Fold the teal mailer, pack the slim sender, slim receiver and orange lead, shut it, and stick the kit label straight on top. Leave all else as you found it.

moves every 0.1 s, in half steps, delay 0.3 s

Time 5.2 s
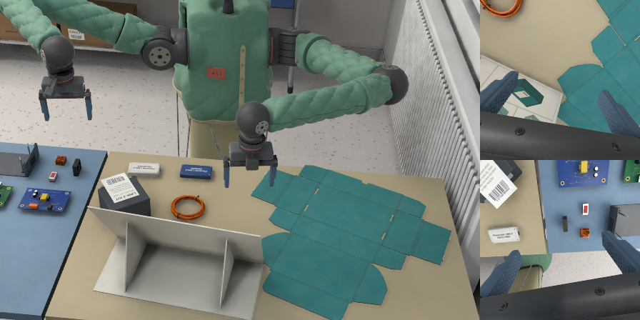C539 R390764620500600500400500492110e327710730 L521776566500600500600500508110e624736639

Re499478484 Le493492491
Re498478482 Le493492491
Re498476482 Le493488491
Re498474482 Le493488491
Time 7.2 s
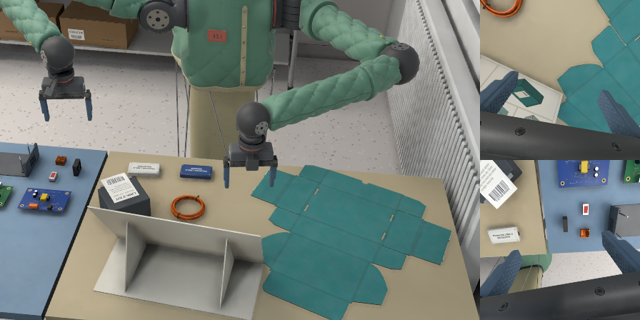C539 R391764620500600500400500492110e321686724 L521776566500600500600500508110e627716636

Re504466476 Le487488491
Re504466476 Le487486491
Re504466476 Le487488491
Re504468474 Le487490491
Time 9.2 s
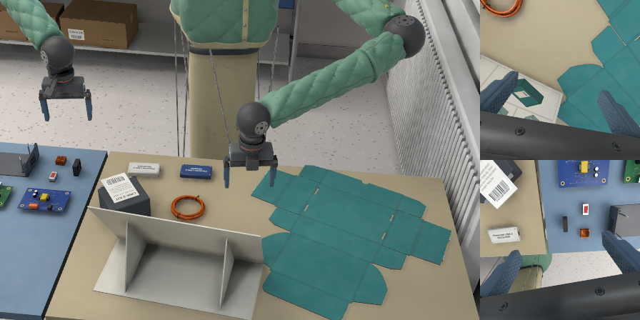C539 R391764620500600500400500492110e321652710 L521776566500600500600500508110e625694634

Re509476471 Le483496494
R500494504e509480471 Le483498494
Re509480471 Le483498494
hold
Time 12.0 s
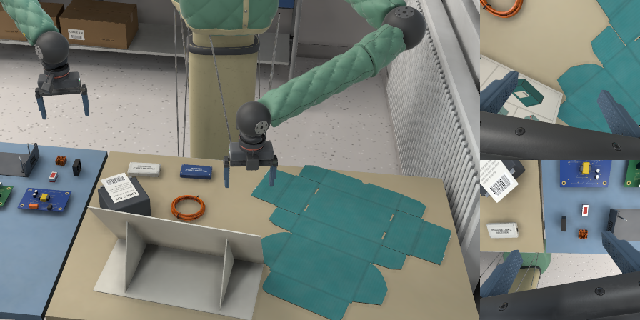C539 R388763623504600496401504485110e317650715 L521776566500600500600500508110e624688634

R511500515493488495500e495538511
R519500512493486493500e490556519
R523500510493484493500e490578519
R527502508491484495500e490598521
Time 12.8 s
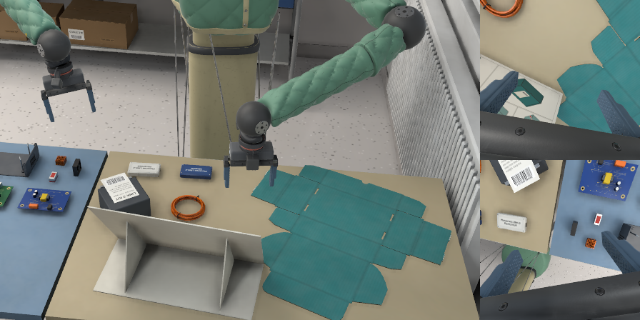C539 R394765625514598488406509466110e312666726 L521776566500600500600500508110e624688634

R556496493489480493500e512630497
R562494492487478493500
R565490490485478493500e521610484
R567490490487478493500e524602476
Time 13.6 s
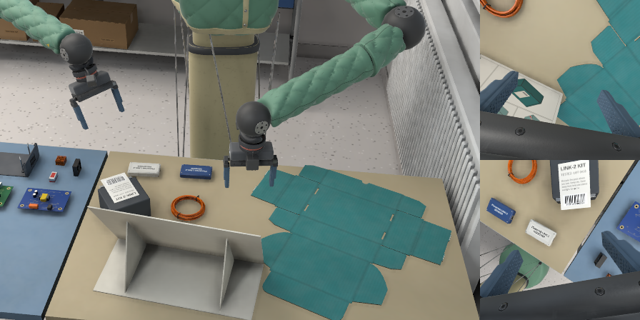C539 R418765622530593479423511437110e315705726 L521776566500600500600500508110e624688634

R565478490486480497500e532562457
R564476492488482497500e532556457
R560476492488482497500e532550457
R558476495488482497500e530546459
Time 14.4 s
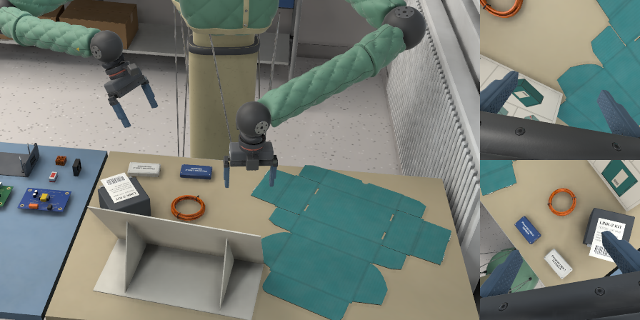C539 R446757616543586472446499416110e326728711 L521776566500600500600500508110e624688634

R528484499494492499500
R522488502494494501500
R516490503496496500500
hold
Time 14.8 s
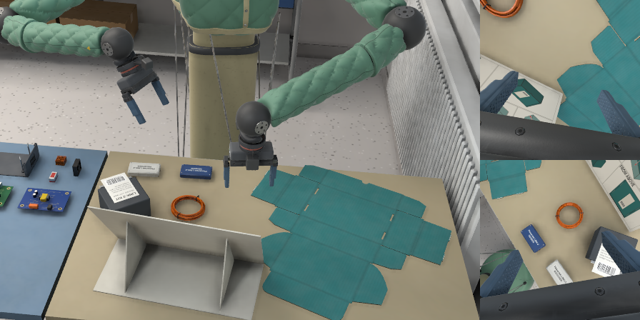C539 R455753615546584471454494411110e330733705 L521776566500600500600500508110e624687634

R504496502
hold
hold
hold
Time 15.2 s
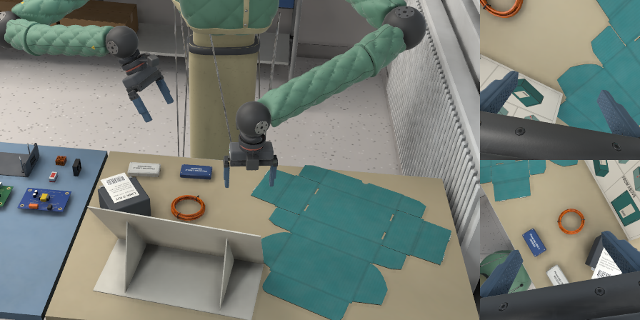C539 R458752615547583470458492410110e332735702 L521776566500600500600500508110e623687634

hold
R502496504
R503494506
hold
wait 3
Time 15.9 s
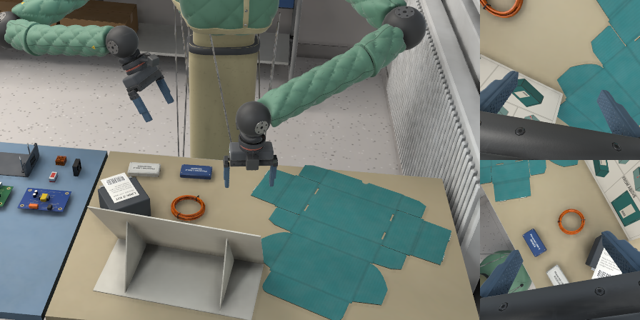C539 R458751615547583470457492410110e332735702 L521776566500600500600500508110e624687634

L501498506500498502500
L497502510503498506500
L495506514503496510500
L494508519505492512500
L490508525507490515500
L487510529508488519500
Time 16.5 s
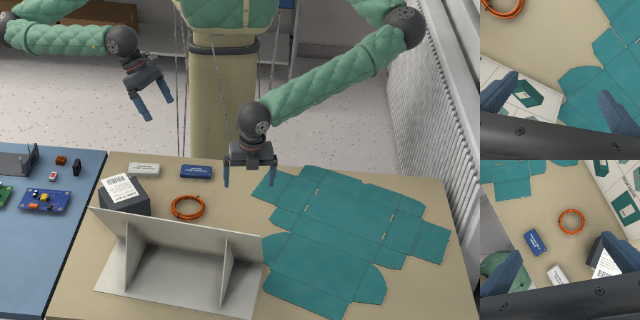C539 R458751615547583470457492410110e332735702 L521776566498600501600502509110e624688634

L485510534510486523500
L485508536512484525500e518542516
L483506538513480527500e522542520
L482504540515478531500e528544525
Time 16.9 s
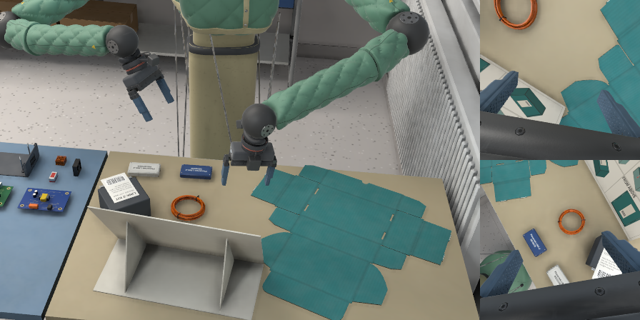C539 R458751615547583470457492410110e332735702 L518779571487599505598512516110e628694637

L484500542517476533500e529552529
L488494541519472534500e533554535
L490490539519470534500e536556541
L493484537521466536500e538560547
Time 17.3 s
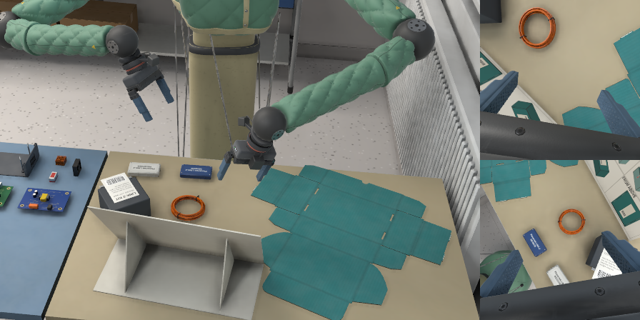C539 R458751615547583470457492410110e332735702 L514781579466593512590529532110e636701642

L497478534524464538500e541560552
L505474532526462538500e541554554
L513470527528460538500
L520464522530458539500
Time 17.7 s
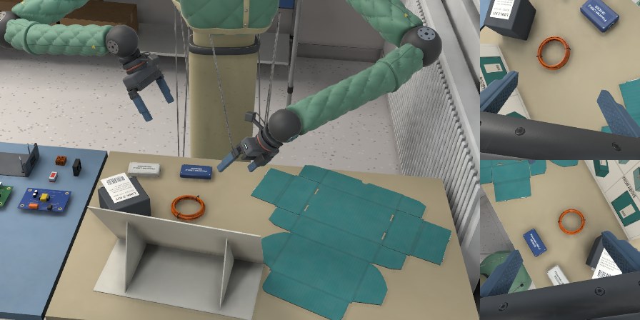C539 R458751615547583470457492410110e332735702 L511779587440579514570543557110e646712652

L530460517532458539500
L539460512532456539500
L551460509534454539500
L559458507536456537500
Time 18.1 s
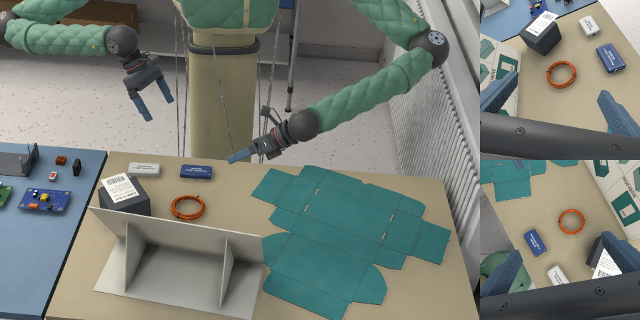C539 R458751615547583470457492410110e332735702 L514773593418556506536543583110e658722667

L567460504535456535500
L574464501535454535500
L582466500537454535500
L589470502537456533500
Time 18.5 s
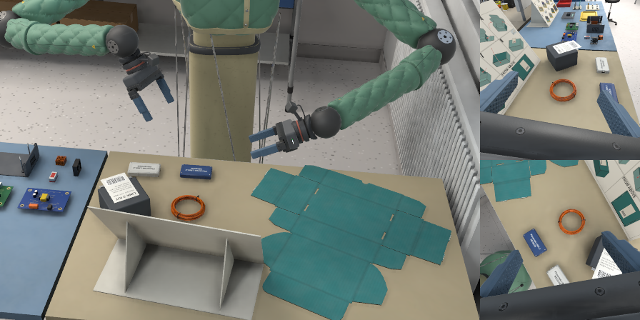C539 R458751615547583470457492410110e332735702 L524764594406532487495524597110e669728685

L591474504537458531500
L593478507535458529500
L595482509535458529500
L591486512535460527500
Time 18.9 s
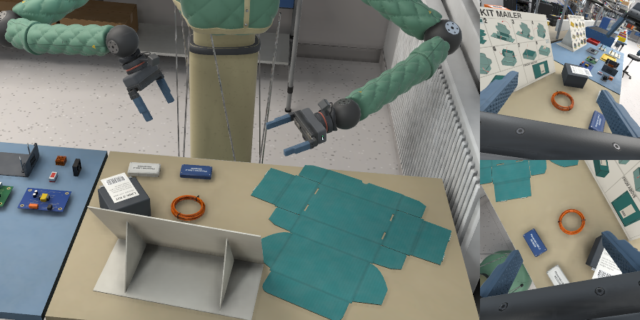C539 R458751615547583470457492410110e332735702 L542757594409516461460491591110e680730704

L588488516532462525500
L586492518530462523500
L582496521530464521500
L576496523530466519500
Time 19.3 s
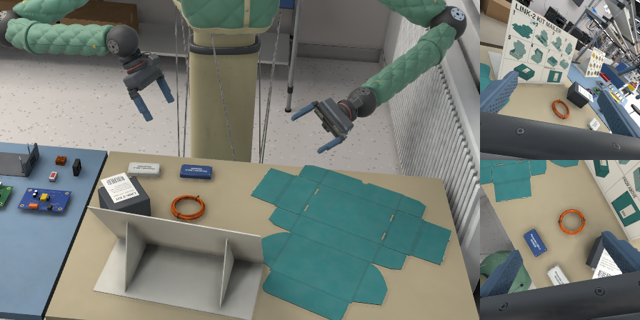C539 R458751615547583470457492410110e332735702 L562754596422512438440457567110e688726723

L571498528530468517500e520460544
L565500528526470516500
L559502531525472514500
L553502531523474512500
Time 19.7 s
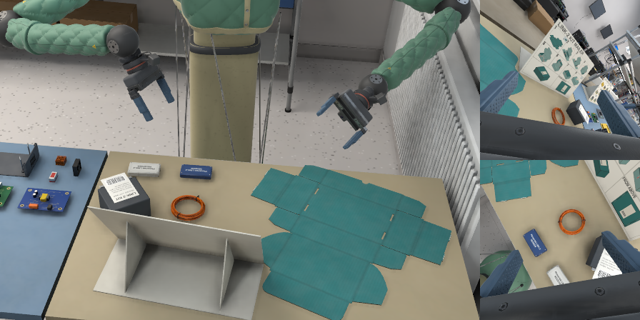C539 R458751615547583470457492410110e332735702 L581753600439518423434434536110e694718737

L549502530523474512500e511466527
L543504530521476510500e508472523
L535502531519480508500e508470519
L531500529517482506500e505472514
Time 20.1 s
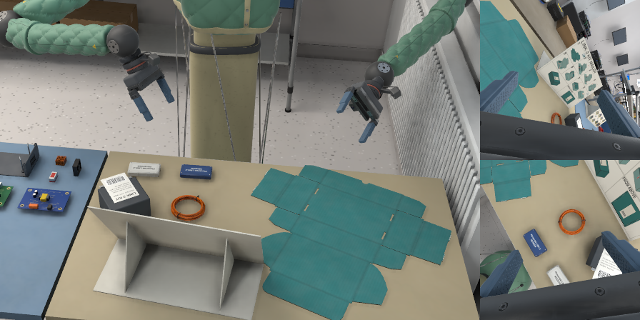C539 R458751615547583470457492410110e332735702 L595754606454528416438422508110e698709747

L526502526514484505500e505478512
L520502522513486505500
L516500521510490503500
L514500519508492503500
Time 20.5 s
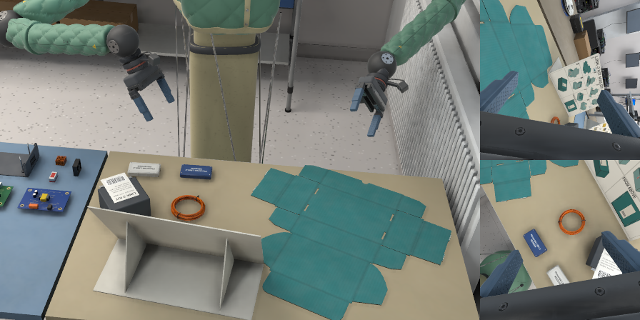C539 R459751615547583470457492410110e332735702 L603755612466538414444418486110e700700753

L509500515506492501500
L505500512504494502500
L503498508
hold
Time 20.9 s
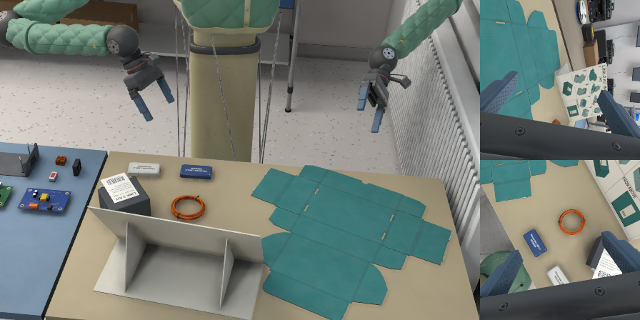C539 R459751615547583470457492410110e332735702 L607756616472544415448418475110e701695755

hold
R504502502500500500460 L502500496502498500460
R533524493505504506460 L513522469514494499460
R565548482509508511460 L525544439526490498460
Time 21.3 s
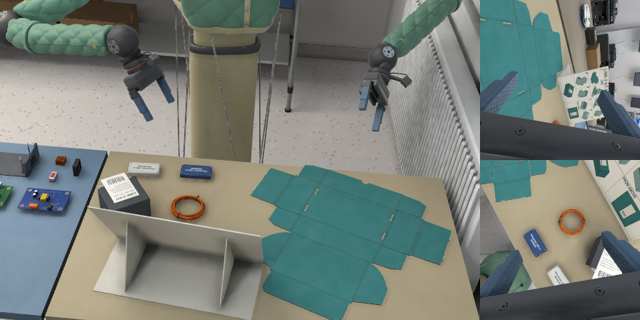C539 R459751615547583470457492410110e332735702 L608756617474546415450418472110e701693755

R582558474511510515460 L531554421530486497460
R582558474511510515460 L531556419532486497460
R580558478511508515460 L527554425532486497460e469582421
R577554483511508515466 L526548431530486497460
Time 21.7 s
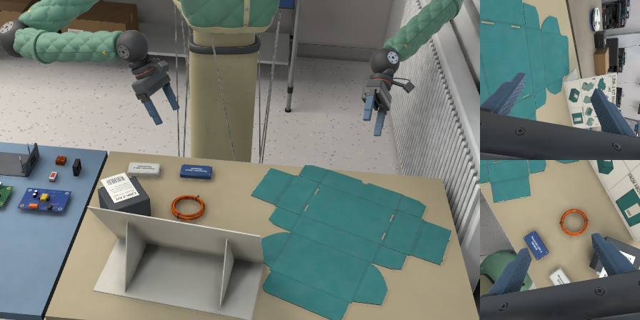C539 R466757613543586472455493411074e341744694 L611761610478554419450422461080e700701750

R577556483511510515500 L526548429532486497500
R577556481509510513500 L527550427532486495500
R576556479509508513500 L527552425530486495500
R576556477511508515500 L527552425530486497500
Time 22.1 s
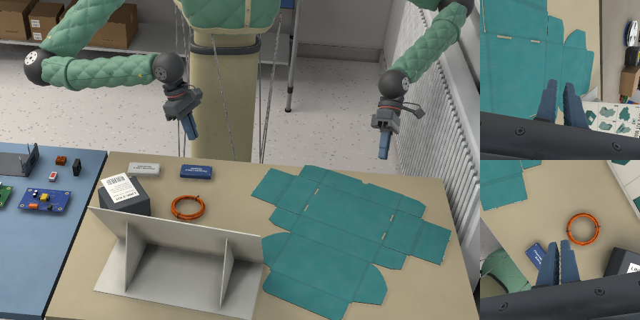C539 R484771607530593478450496414000e362757678 L618774592487573432454435439000e694717734

R578558477511510515500 L529554425532484497500
R578558479511510513500 L529552425532484495500
R577556481511510513500 L527550425530486495500
R579556481511508513500 L527550425530486495500
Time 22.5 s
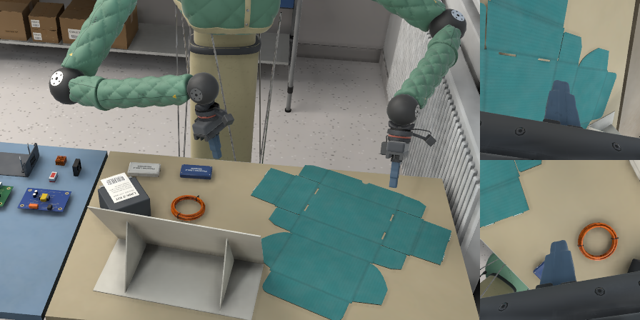C539 R502784602519597485444497417000e383765666 L624786575494587451460453421000e684729715

R576554479509508513500 L529548427530486495500
R576554479509510515500 L529550427530486495500
R574552479509508513500 L528548429528486495500
R569550482509508511500 L526542435526486496500
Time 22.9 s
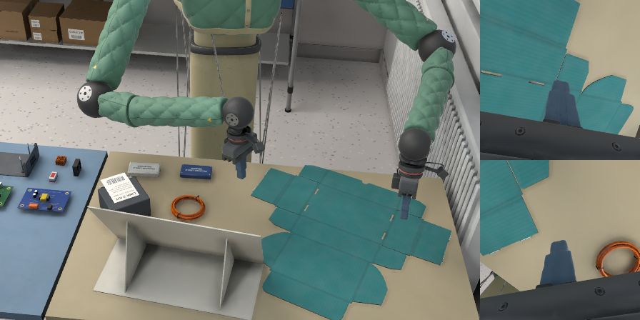C539 R519798596507599493439499421000e406769658 L631799557500596473468474409000e671736693

R543530490507506507500 L516524460516492497500
R516508499 L505506487
L503494506500498496500
R497494506
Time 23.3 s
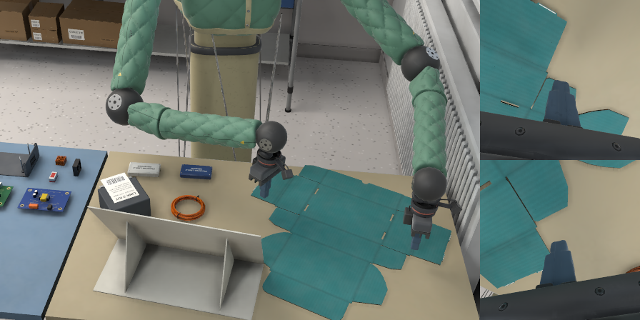C539 R536810591496600501434498425000e428771652 L637811541503600496477496403000e651737669

L500496502
hold
hold
hold
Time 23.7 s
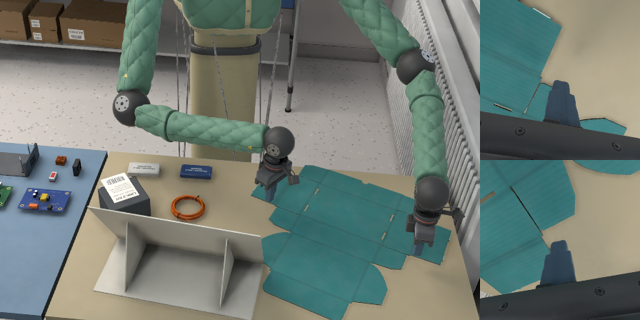C539 R538812591495600502433498426000e431771651 L638811540505600498479499402000e649736667

R496498498 L496494502
hold
hold
hold
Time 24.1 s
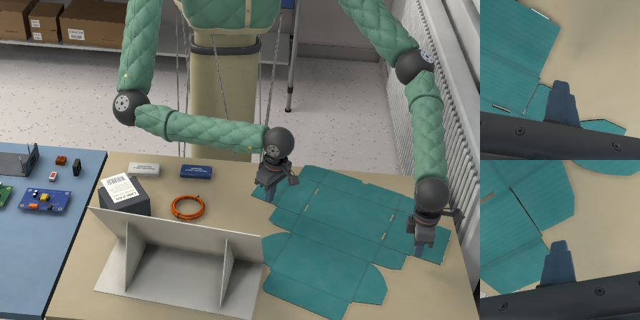C539 R538812590495600502433499426000e431771651 L638812539505600498479499402000e648736666

hold
R496530500 L490528501
R494556501 L482556502
R496550500 L482550506500502500500
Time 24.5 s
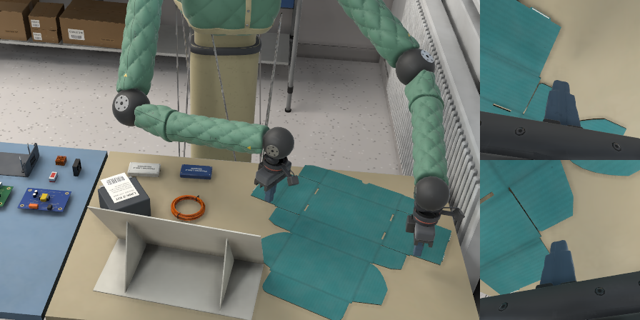C539 R538812590495600502433498426000e431771651 L638812539505600498479499402000e648736666

R502526498 L491524507
R506514501 L493512507
R506506501 L491506507
R506504499 L489502507
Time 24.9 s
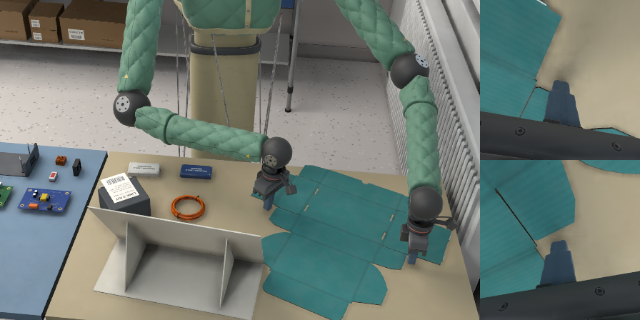C539 R538821590495600503433499426000e431773653 L636821539505600498478499402000e644740665

R510504497 L487502507
R512504495 L488502505
R510502495 L488500505
R510500495 L488498505
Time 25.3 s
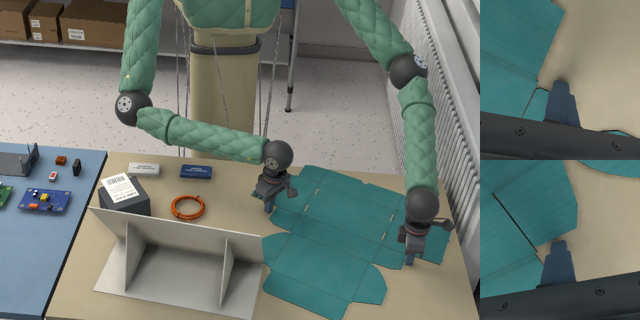C539 R538823589495600502433498426000e433773653 L634823540505600498478499402000e644741666

R510496497 L488494505
R510484495498502496500 L488482505
R512470495 L484468505
R518452494 L477452510
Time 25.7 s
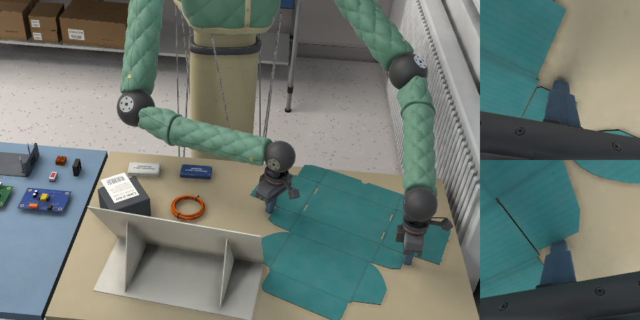C539 R539823589494600503433498426000e434773653 L634823540506600497478499402000e644741666

R527442489495498494500 L465446517500502504500
R550446479495486492500 L442452529503514506500e504492496
R571460467497472490500e560460458 L421466539507528509500
R581476462497466488500 L419486540509534509500
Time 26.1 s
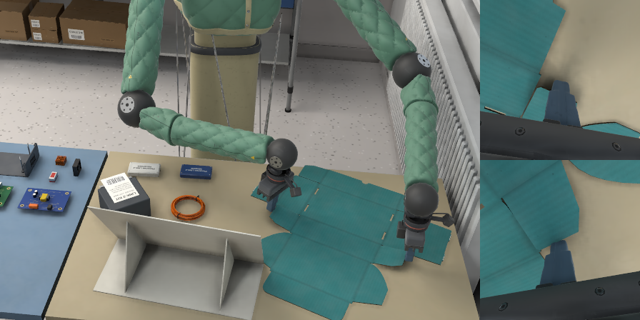C539 R540818588493600504433498426000e435771651 L634817541507600497478499402000e647739667

R573492463497468490500 L431498533507532509500
R569506463497480494500 L431504535503520506500
R569524465 L424522543
R492494505500500500510 L502488504500500500500
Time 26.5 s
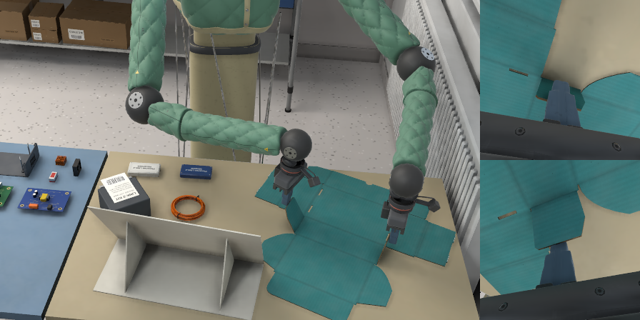C539 R552809583497600501446500416000e444764644 L620809548503600499462500408000e651738670

R496494502500500500505
hold
L498502502500500500500
hold
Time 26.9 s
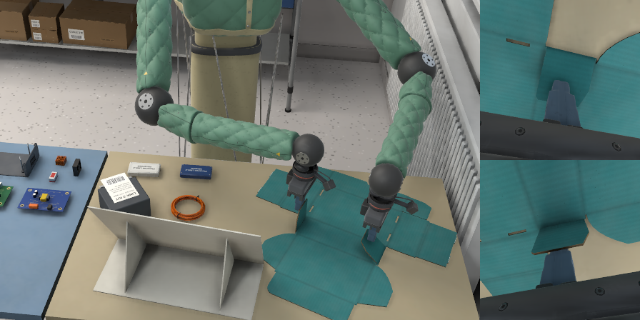C539 R559809579499600501454500411000e450762642 L612811552501600500454500411000e652740672

hold
R498496502
R498494502
R512490499500500498500 L496496504
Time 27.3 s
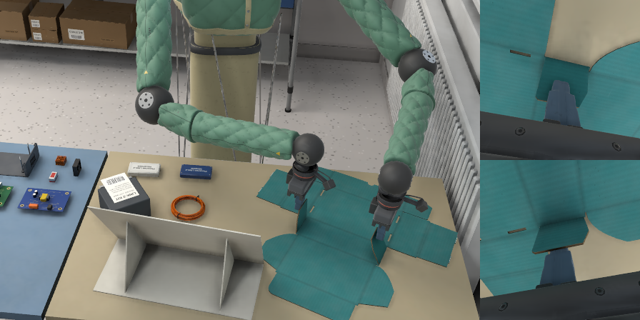C539 R559809579499600501453500412000e450762642 L614809550501600500454500411000e652739672

R531486493498498496500 L497500506
R541496486 L491508509
R542512480 L483514512
R540526480 L477520514
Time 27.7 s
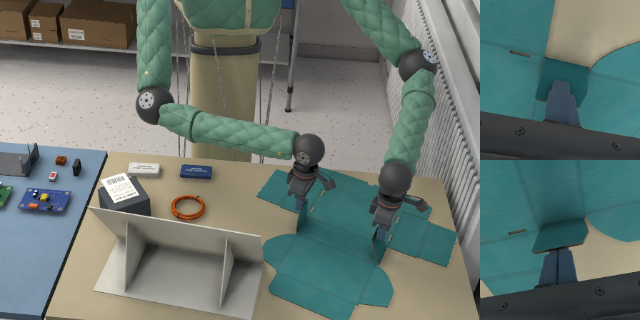C539 R561808578499600501453500412000e451761642 L614809550501600499454500411000e652739672

R535534483 L475524514
R525540488 L477532512
R517542492 L479538510
R510536495 L485534507
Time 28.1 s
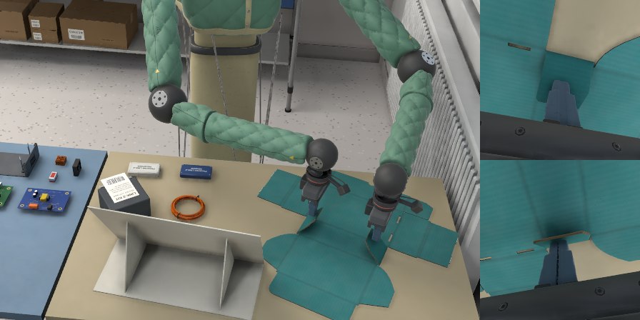C539 R570811574500600500454500411000e461759641 L611812552500600499454500411000e651741673

R504524500 L492524505
R500514502 L496516504
hold
hold
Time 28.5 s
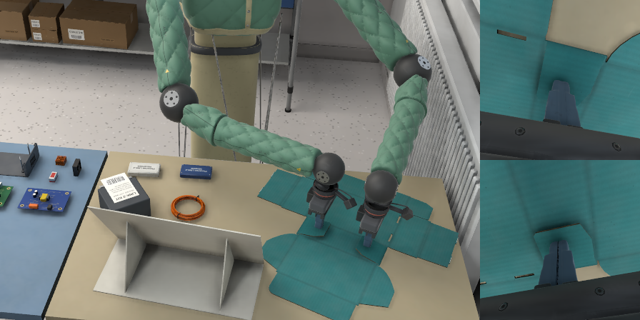C539 R575820571500600500454500411000e469759642 L607820554501600499454500411000e649745673

R504510504502496500500 L505512510502496500500
R509506505502490500500 L514508517502490500500
R513506505500482500500 L525508528502482500500
R514506503500476500500 L527508532502478500500
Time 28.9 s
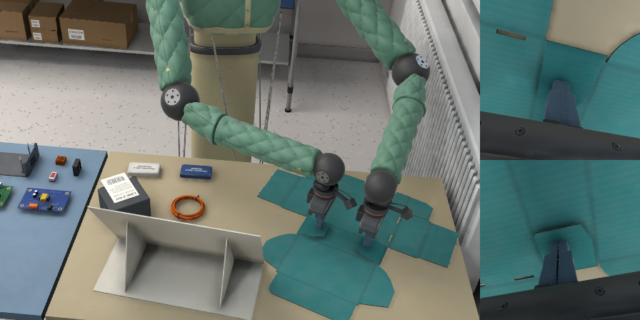C539 R575820571500600499454499411000e469759642 L607820554501600499454499411000e649745673

R508506495500474500500 L521508528500476500500
R501506486500474500500 L512508523500474498500
R490506475500476500500 L501508514502474498500
R481506468500478500500 L491508507502476500500
